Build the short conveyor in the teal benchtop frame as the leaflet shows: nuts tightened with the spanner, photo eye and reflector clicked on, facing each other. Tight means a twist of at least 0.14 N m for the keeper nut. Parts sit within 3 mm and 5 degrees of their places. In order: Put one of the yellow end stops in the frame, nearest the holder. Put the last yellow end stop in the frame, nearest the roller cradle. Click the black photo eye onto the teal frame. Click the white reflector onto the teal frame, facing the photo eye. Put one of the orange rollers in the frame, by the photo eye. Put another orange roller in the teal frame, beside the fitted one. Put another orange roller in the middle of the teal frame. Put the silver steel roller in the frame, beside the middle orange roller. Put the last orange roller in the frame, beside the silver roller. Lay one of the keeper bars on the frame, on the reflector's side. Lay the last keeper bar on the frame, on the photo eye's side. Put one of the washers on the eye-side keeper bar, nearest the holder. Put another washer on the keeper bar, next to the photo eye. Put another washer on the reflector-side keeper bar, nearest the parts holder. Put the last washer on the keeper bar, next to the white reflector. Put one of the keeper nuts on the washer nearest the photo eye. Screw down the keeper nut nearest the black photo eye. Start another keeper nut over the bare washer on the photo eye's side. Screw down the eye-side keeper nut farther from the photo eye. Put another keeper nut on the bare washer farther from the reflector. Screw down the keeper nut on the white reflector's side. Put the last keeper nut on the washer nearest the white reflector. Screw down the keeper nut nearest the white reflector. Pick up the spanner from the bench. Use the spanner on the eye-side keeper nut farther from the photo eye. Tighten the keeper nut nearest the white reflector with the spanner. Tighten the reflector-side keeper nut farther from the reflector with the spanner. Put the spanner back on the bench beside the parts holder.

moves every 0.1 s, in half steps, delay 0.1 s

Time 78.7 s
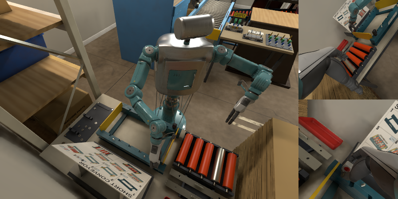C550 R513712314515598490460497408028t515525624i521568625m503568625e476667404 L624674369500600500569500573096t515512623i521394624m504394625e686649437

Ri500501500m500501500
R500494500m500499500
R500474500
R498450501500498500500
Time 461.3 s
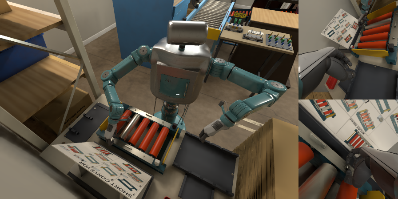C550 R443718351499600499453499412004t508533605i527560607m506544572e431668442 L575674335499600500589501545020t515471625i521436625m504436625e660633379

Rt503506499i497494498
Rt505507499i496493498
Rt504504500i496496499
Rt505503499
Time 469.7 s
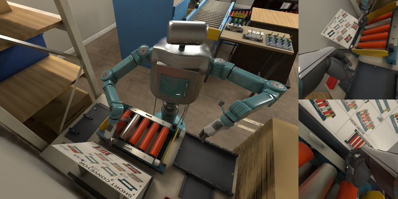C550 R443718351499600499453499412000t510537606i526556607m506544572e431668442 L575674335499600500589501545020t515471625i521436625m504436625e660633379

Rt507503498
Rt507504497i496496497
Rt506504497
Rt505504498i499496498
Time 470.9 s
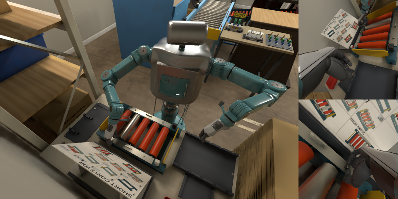C550 R443719351499600499453499412005t511533605i524561607m506544572e431669442 L575674335499600500589501545020t515471625i521436625m504436625e660633379

Rt499504500i501495499
Rt504506500i497494499
Rt505507499i496493498
Rt505504499i497495499
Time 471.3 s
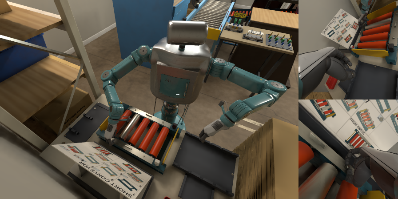C550 R443719351499600499453499412000t509537605i527556607m506544572e431669442 L575674335499600500589501545020t515471625i521436625m504436625e660633379

Ri497496498
Rt505503498i496497498
Rt506503498
Rt507503498i496497497
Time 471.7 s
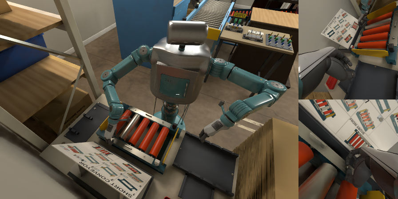C550 R443718351499600499453499412000t510536606i524557608m506544572e431668442 L575674335499600500589501545020t515471625i521436625m504436625e660633379

Rt507503498i496496497
Rt507504497i496496497
Rt506504498i498496498
hold
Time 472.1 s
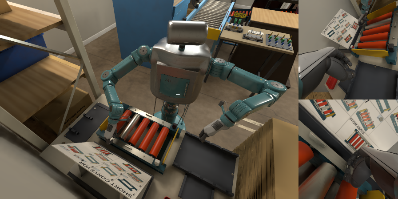C550 R443719351499600499453499412001t515535606i519558607m506544572e431668442 L575674335499600500589501545020t515471625i521436625m504436625e660633379

Rt503499499i500501500
Rt502498499i499504500
Rt501498499i499505500
Rt498499500i503503500
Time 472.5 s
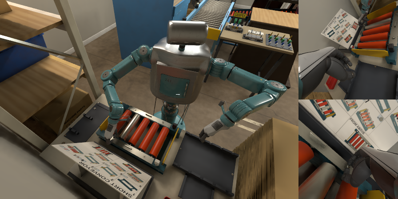C550 R443719351499600499453499412004t518533605i518561607m506544572e431668442 L575674335499600500589501545020t515471625i521436625m504436625e660633379

Rt493500500i507500500
Rt490502500i510497500
Rt491502500i507495500
Rt496503500i503495499
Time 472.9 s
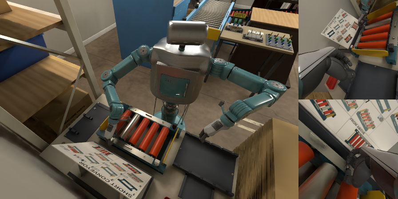C550 R443719351499600499453499412004t510533605i527561607m506544572e431669442 L575674335499600500589501545020t515471625i521436625m504436625e660633379

Rt501505499i498494498
Rt505507499i496493498
Rt505505499i496495499
hold
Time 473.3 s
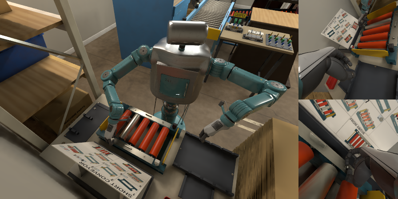C550 R443719351499600499453499412000t509537605i527556607m506544572e431668442 L575674335499600500589501545020t515471625i521436625m504436625e660633379

Rt505503499i497497498
Rt505503498i496497497
Rt506502498
Rt507502498i496497498
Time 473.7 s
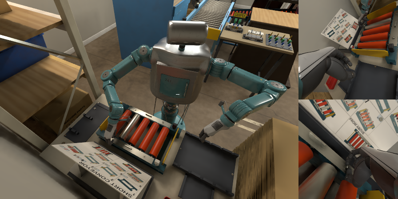C550 R443718351499600499453499412000t510537606i523557607m506544572e431668442 L575674335499600500589501545020t515471625i521436625m504436625e660633379

Rt508503498i497497498
Ri497497498
Rt507504498
Rt504499500i499501500
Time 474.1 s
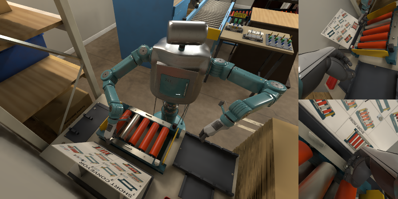C550 R442719351499600499453499412001t515535606i519558607m506544572e430668443 L575674335499600500589501545020t515471625i521436625m504436625e660633379

Rt504498499i500504500
Rt503497499i499505500
Rt499498499i501504500
Rt494499500i505501500
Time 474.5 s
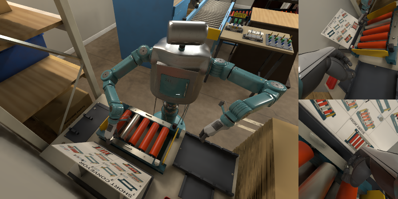C550 R443719351499600499453499412006t518532605i518562607m506544572e431668442 L575674335499600500589501545020t515471625i521436625m504436625e660633379

Rt490501500i509498500
Rt490502500i509496500
Rt494503500i505495500
Rt500505500i500494499
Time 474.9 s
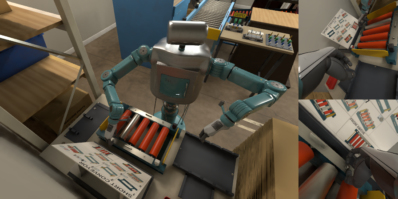C550 R443719351499600499453499412004t508533605i528560607m506544572e431669442 L575674335499600500589501545020t515471625i521436625m504436625e660633379

Rt504507499i496493498
Rt505507499i496494498
Rt505504499
Ri497497498
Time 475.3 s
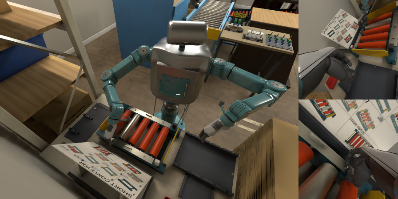C550 R443718351499600499453499412000t509537606i526556607m506544572e431668442 L575674335499600500589501545020t515471625i521436625m504436625e660633379

Rt505503498i496497498
Rt506502498i496497498
Rt507503498i496497498
Rt507503498i496497498
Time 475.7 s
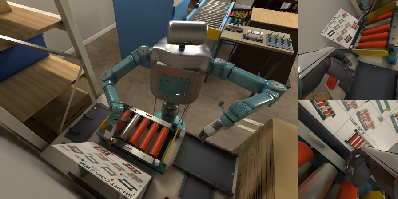C550 R443718351499600499453499412000t511536606i523557608m506544572e431668442 L575674335499600500589501545020t515471625i521436625m504436625e660633379

Rt507504498
Rt506504498
hold
Rt503502498i500498498
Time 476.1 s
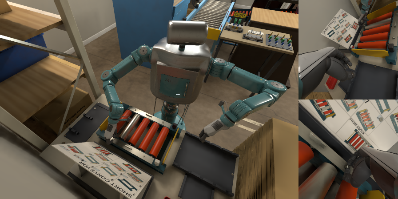C550 R443718351499600499453499412001t516535606i519558608m506544572e431668442 L575674335499600500589501545020t515471625i521436625m504436625e660633379

Rt502499499i499502499
Rt502497499i499505499
hold
hold
hold
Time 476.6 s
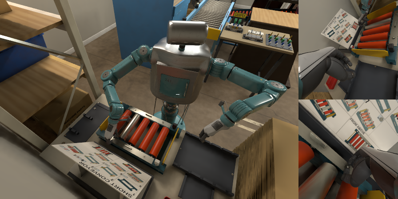C550 R443719351499600499453499412006t518532605i518562607m506544572e431669442 L575674335499600500589501545020t515471625i521436625m504436625e660633379

Rt499500500
Rt500500501
Rt500499501i500500501m500500501
Rt500498501i500501501
Rt499498501m500500502
Re496488498
Re489472496
Re485462491
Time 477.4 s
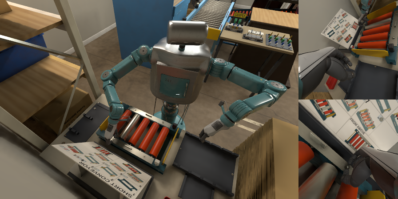C550 R443719351499600499453499412009t518530606i518564607m506544574e430668442 L575674335499600500589501545020t515471625i521436625m504436625e660633379

Re485458491
Re488458492
Re491458489
Re493458488
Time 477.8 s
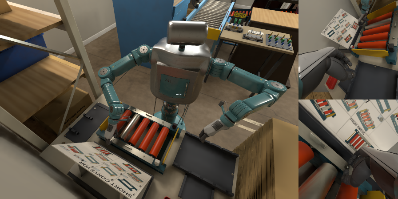C550 R443719351499600499453499412009t517530606i518564608m506544574e428659440 L575674335499600500589501545020t515471625i521436625m504436625e660633379

R500500500e494458487
Re497466490
hold
hold
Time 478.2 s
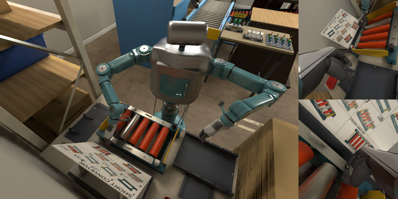C550 R443719351499600499453499412009t517530606i518564608m506544574e426651438 L575674335499600500589501545020t515471625i521436625m504436625e660633379

hold
R497472503t500498500i499502500
R493444511500502500500
R478442533500516500500t500498500
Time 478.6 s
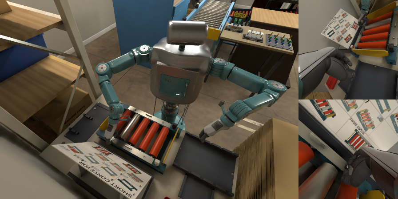C550 R443717351499600499453499412010t517529606i518565608m506544574e426650438 L575674335499600500589501545020t515471625i521436625m504436625e660633379

R463458553500532500500i500501500
R455470562500538500500e480480545
R453472566500540500500e482480545
R454476568502540499500e483484549
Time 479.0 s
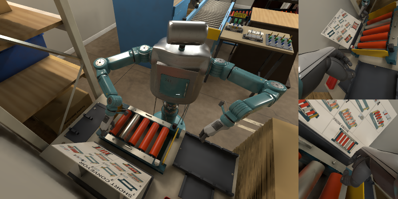C550 R436707360499600499437498422013t517527606i517566608m506544575e422645446 L575674335499600500589501545020t515471625i521436625m504436625e660633379

R452478567502540499500
R450488569502540499500
R450496569501540502500
R453506569501538502500
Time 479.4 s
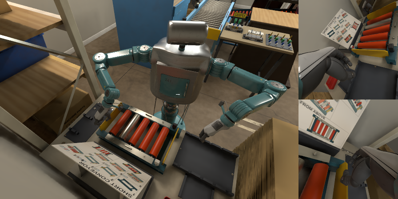C550 R426702375499600499417499444013t517527606i517567608m506544575e419643457 L575674335499600500589501545020t515471625i521436625m504436625e660633379

R453514569500538500500
R453526566502540499500
R455534565503540500500
R456538564501540502500
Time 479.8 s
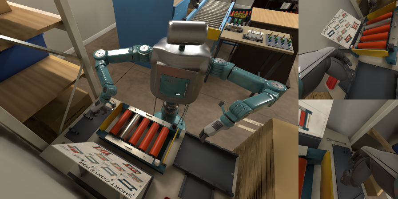C550 R416705389499600499405499469013t517527606i517567608m506544575e418643466 L575674335499600500589501545020t515471625i521436625m504436625e660633379

R457538561500540500500
R457538561500540500500
R456540564500538500500
R456540564500538500500
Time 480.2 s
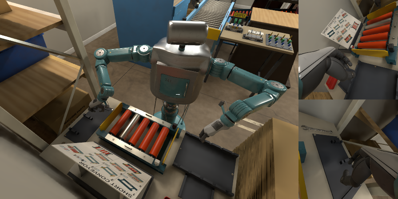C550 R407713403499600500400499498013t517527606i517567608m506544575e418644472 L575674335499600500589501545020t515471625i521436625m504436625e660633379

R456540564500540500500
R457538561500540500500
R458538560501538502500
R462536554501534502500
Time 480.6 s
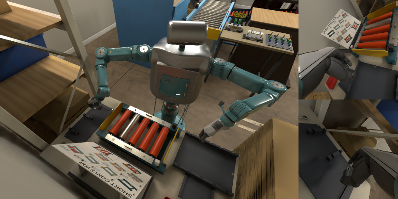C550 R398722416499600500404499527013t517527606i517567608m506544575e418644476 L575674335499600500589501545020t515471625i521436625m504436625e660633379

R468532546500530500500
R478530530500518500500
R490528516500508500500
R497518505
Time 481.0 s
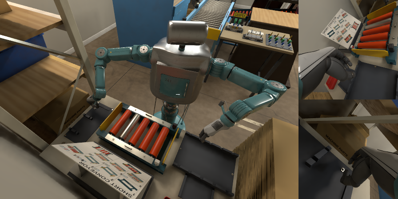C550 R391729426499600500411499546013t517527606i517567608m506544575e418645477 L575674335499600500589501545020t515471625i521436625m504436625e660633379

hold
hold
hold
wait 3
R502512499
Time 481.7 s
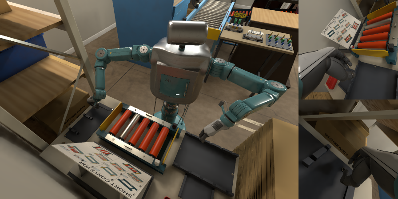C550 R391731427499600500412499547013t517527606i517567608m506544575e418646477 L575674335499600500589501545020t515471625i521436625m504436625e660633379

R502524499500498500500e499502483
R500528500e499502483
R499522498e500506487
R501518502e501510492
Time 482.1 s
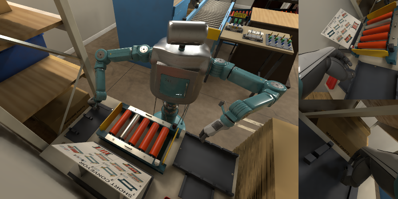C550 R391736426499600500411499546013t517527606i517567608m506544575e418647475 L575674335499600500589501545020t515471625i521436625m504436625e660633379

R500512500
R500508500
hold
hold
Rt500502501i500498501
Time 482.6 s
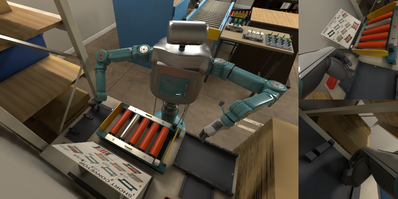C550 R391737426499600500411499546013t517527606i518566607m506544575e418648474 L575674335499600500589501545020t515471625i521436625m504436625e660633379

Rt500505501i500496501
Ri500496501
Ri501495500
Ri501495500
Ri500495500
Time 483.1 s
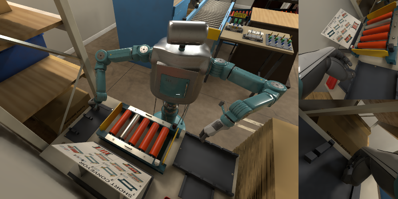C550 R391737426499600500411499546006t517532606i518562607m506544575e418648474 L575674335499600500589501545020t515471625i521436625m504436625e660633379

Rt500502500i500496500
hold
Rt501500499i500499499m500499499
Rt501502499i500498499m500500497
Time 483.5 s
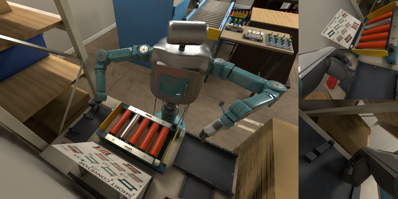C550 R391737426499600500411499546003t517533606i518558607m506544575e418648474 L575674335499600500589501545020t515471625i521436625m504436625e660633379

hold
Ri500497499m500500497
Rt500502499m500500497
hold
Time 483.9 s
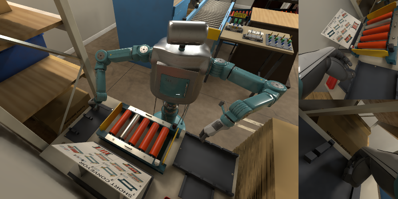C550 R391737426498600500411499546002t518534606i518558607m507544571e418648474 L575674335499600500589501545020t515471625i521436625m504436625e660633379

Rm500500497
hold
R501502502m500500497
R501498502
R500496500m500500497
R500490500
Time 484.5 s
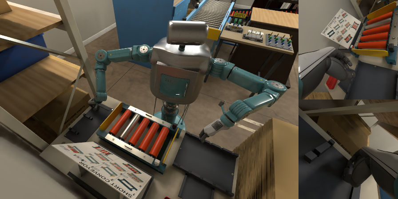C550 R391737426499600500411499546002t518534606i518558607m507544566e418648474 L575674335499600500589501545020t515471625i521436625m504436625e660633379

R500476500
R505464496500498500500
R524454476502488499500
R546446452502476499500
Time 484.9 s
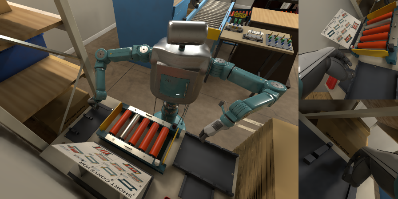C550 R391733426499600500411499546002t518534606i518558607m507544565e418646476 L575674335499600500589501545020t515471625i521436625m504436625e660633379

R561440438500470500500
R567438433500468500500
R568440432500466500500
R570440431500466500500
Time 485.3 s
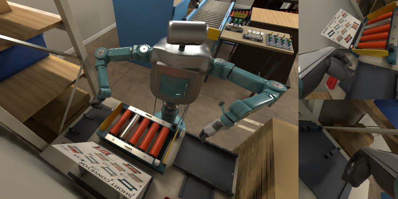C550 R403720414499600500404499527002t518534606i518558607m507544564e418644474 L575674335499600500589501545020t515471625i521436625m504436625e660633379

R568440432500466500500
R570440431500466500500
R573450428502468499500e503492441
R576462426502468499500e506490434
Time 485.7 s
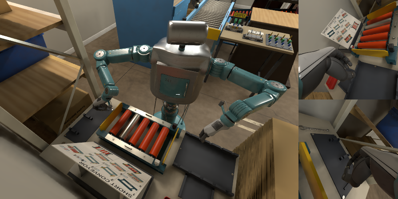C550 R417708400498600500400498502002t518534606i518558607m507544564e418644466 L575674335499600500589501545020t515471625i521436625m504436625e660633379

R578480422500466500500
R580498420499466498500
R581506419499466498500
R582510421500466500500
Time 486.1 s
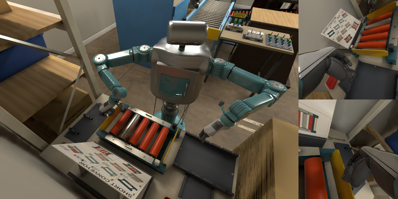C550 R434703383499600500402499478002t518534606i518558607m507544564e421644450 L575674335499600500589501545020t515471625i521436625m504436625e660633379

R582510421500466500500e534510424
R581510419499466498500e538506426
R580510420499466498500e542506430
R581510419499466498500e546506432
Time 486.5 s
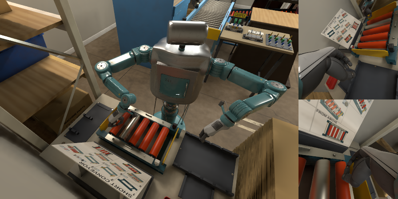C550 R451705366499600500411499455002t518534606i518558607m507544564e428646434 L575674335499600500589501545020t515471625i521436625m504436625e660633379

R581510419500466500500e550506434
R581510419498466501500e555506438
R580510420497468500500e556508445
R581510422499468498500e560506447
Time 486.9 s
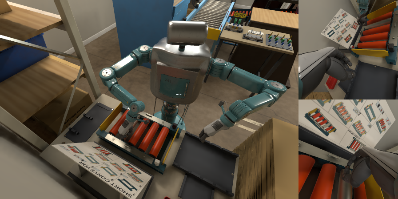C550 R468707349499600500425499434002t518534606i518558607m507544564e438648419 L575674335499600500589501545020t515471625i521436625m504436625e660633379

R581510422499466498500e564506448
R580508420497466500500e566506452
R569512429497470500500e564508458
R556516442497476500500
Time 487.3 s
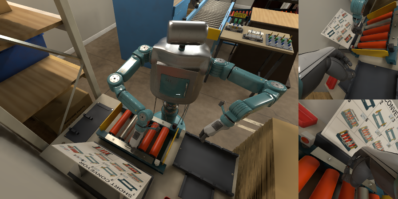C550 R485709332499600500443500418002t518534606i518558607m507544564e452649408 L575674335499600500589501545020t515471625i521436625m504436625e660633379

R535524464499486498500
R516528485
R502520496
R499508498
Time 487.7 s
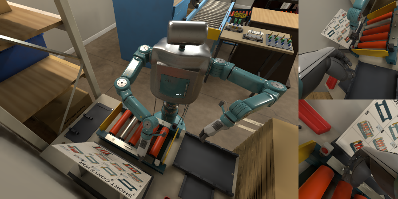C550 R494713324500600500452500412002t518534606i518558607m507544564e461652403 L575674335499600500589501545020t515471625i521436625m504436625e660633379

Rt499501499i501496498m500501500
hold
hold
hold
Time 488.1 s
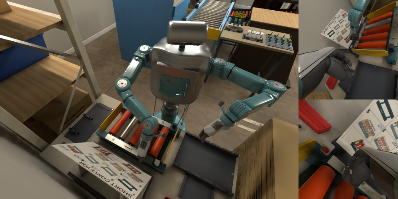C550 R494714324500600499452499412003t517534606i519558607m507545564e462652403 L575674335499600500589501545020t515471625i521436625m504436625e660633379

hold
R500506500498498501500
R501510502
R501512502
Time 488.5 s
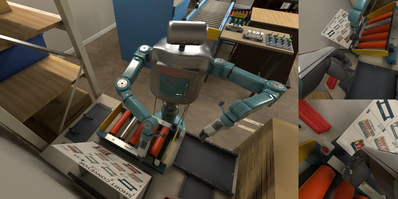C550 R493715323499600499453499412003t517534606i519558607m507545564e461652404 L575674335499600500589501545020t515471625i521436625m504436625e660633379

R500510500
R500510500
R500510500
hold
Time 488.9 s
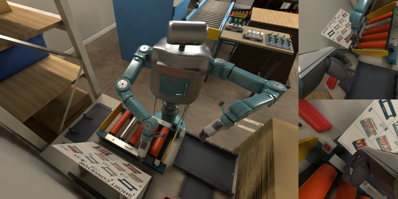C550 R494717324499600499453498412003t517534606i519558607m507545564e462654404 L575674335499600500589501545020t515471625i521436625m504436625e660633379

Rt500501500
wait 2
Rt500502499i500499499m500500501
Rt500498499i500504500m500500502
Rt499498499i501505500m500500503
Rt496498500i505503500m500500503
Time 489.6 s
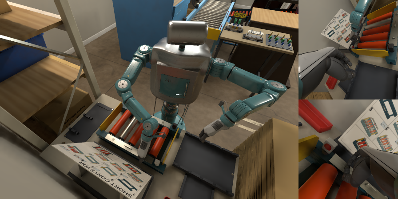C550 R494718324499600499453498412004t517533605i519560607m507545566e462654404 L575674335499600500589501545020t515471625i521436625m504436625e660633379

Rt492500500i508499500m500500503
Rt490502500i508496500
Rt493503500i505496500
Rt498504500i501495499m500500501
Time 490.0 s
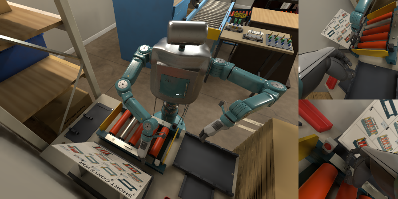C550 R494718324499600499453498412004t508533605i527560607m507545569e462654404 L575674335499600500589501545020t515471625i521436625m504436625e660633379

Rt503506500i498494499m500500501
Rt505507499i496493498
Rt505504499m500500501
Ri497497499
